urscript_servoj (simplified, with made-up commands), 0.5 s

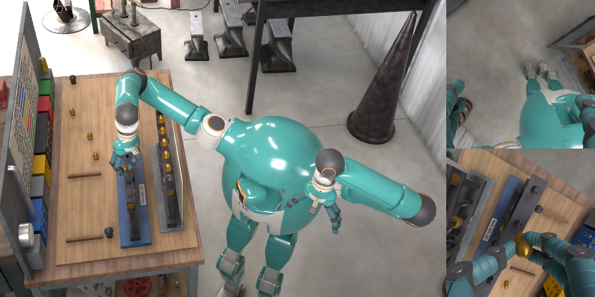R joints 98 112 -56 118 -64 105 -123, 319 -408 1171, 10 -5 -99, 92 -38 11, 8, tips 0 -12 143, 12 12 145, -12 13 145. L joints 132 80 -65 112 -42 113 -15, 276 208 1276, 0 0 -100, 0 -100 0, 126, tips 0 75 145, 12 -74 147, -12 -74 147. Torso joints 473. Base. Camera 1161 297 2446, -62 -27 -73, -45 89 6
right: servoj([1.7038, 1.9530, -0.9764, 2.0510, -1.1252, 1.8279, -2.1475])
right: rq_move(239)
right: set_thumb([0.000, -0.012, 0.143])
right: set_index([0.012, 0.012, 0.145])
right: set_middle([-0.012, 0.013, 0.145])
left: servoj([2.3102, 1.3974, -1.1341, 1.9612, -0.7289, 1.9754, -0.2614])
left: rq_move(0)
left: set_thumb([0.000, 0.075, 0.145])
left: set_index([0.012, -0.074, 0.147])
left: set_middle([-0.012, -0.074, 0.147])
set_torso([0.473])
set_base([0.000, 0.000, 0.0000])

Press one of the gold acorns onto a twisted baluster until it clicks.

right: servoj([1.6950, 1.9450, -0.9808, 2.0599, -1.1241, 1.8146, -2.1356])
right: rq_move(255)
right: set_thumb([0.000, 0.024, 0.118])
right: set_index([0.012, -0.020, 0.126])
right: set_middle([-0.012, -0.021, 0.124])
left: servoj([2.3094, 1.3977, -1.1344, 1.9610, -0.7294, 1.9753, -0.2621])
